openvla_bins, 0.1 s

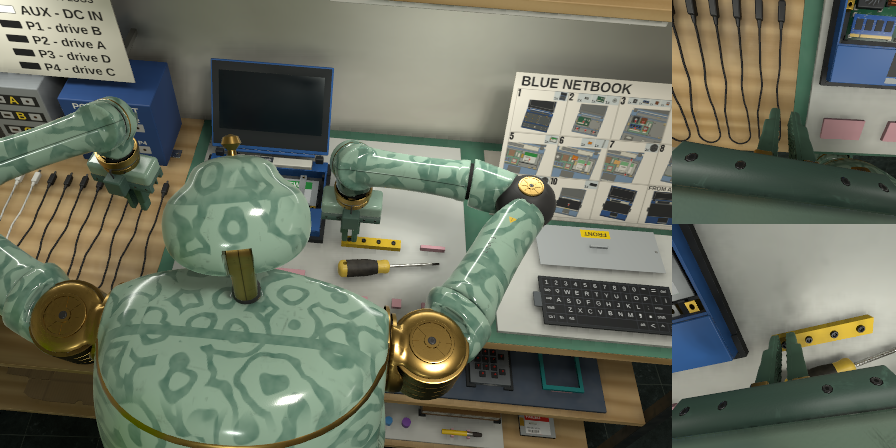R 27 21 1193, -3 59 81, 100 9 -3, 8. L -366 -42 1107, -2 55 83, 97 22 -12, 12. Base. Camera 1842, 3 -60 -80

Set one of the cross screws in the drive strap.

128 128 128 127 128 128 1 128 128 128 128 128 128 28 128 128 128
